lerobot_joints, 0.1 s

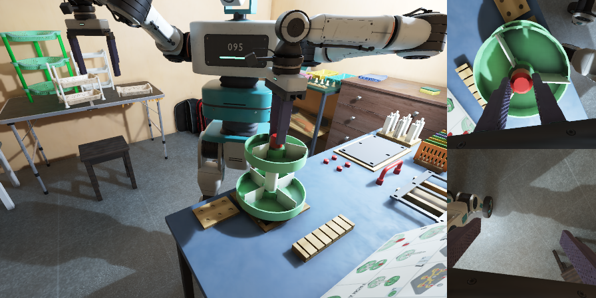R joints 114 -5 66 121 56 98 57, 183 -487 341, 0 0 -100, 0 -100 0, 128. L joints 105 44 -90 122 -76 93 12, 359 154 237, 0 0 -100, -91 -40 0, 35. Torso joints 391. Base. Camera 927 127 517, -85 -18 -50, -21 98 0
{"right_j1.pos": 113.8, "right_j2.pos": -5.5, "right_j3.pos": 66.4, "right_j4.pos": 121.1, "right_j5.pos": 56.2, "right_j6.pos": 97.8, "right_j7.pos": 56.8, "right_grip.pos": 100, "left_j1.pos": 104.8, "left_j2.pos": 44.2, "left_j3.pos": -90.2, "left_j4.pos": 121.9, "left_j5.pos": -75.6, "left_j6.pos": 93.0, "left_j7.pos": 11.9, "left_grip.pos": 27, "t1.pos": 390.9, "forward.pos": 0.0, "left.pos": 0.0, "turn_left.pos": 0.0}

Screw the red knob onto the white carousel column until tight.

{"right_j1.pos": 113.8, "right_j2.pos": -5.4, "right_j3.pos": 66.4, "right_j4.pos": 121.1, "right_j5.pos": 56.2, "right_j6.pos": 97.8, "right_j7.pos": 56.8, "right_grip.pos": 100, "left_j1.pos": 102.4, "left_j2.pos": 43.9, "left_j3.pos": -87.5, "left_j4.pos": 121.8, "left_j5.pos": -76.5, "left_j6.pos": 94.8, "left_j7.pos": -15.0, "left_grip.pos": 19, "t1.pos": 390.9, "forward.pos": 0.0, "left.pos": 0.0, "turn_left.pos": 0.0}
